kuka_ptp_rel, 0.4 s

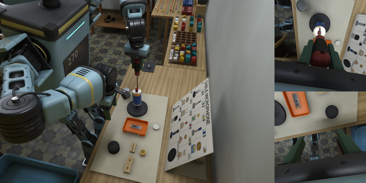R joints 118 52 -114 131 -89 76 -105, 334 -218 252, 0 -1 -100, 3 -100 1, 74. L joints 147 3 -134 105 -43 51 147, 394 29 323, 0 0 -100, 99 -13 0, 31. Torso joints 501. Base. Camera 582 -688 889, -18 68 -71, 97 24 -2

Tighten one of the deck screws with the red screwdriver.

R: PTP_REL {A1 0.05, A2 -0.01, A3 0.04, A4 -0.04, A5 0.05, A6 0.03, A7 -0.03}
L: PTP_REL {A1 -0.16, A2 -0.37, A3 -0.14, A4 -0.10, A5 -0.10, A6 -0.10, A7 0.19}
L: GRIP(0.0)
